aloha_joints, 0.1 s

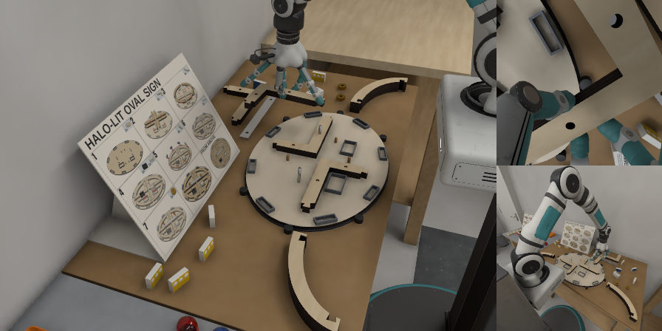R joints 23 34 105 -1 41 79, 544 -210 110, 0 -1 -100, -19 -98 1, 31, tips 0 -20 146, 113 -36 129, 14 21 147, -15 21 147, -113 -36 129. Torso joints 763. Base. Camera 313 1013 786, 21 -77 -60, -96 -26 -1
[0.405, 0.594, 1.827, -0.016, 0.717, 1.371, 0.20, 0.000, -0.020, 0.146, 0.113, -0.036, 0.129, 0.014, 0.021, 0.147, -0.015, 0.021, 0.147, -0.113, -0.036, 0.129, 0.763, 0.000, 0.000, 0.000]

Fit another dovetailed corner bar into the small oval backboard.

[0.400, 0.528, 1.941, -0.017, 0.675, 1.037, 0.10, 0.000, -0.005, 0.138, 0.113, -0.036, 0.129, 0.010, 0.011, 0.142, -0.009, 0.009, 0.142, -0.113, -0.036, 0.129, 0.763, 0.000, 0.000, 0.000]
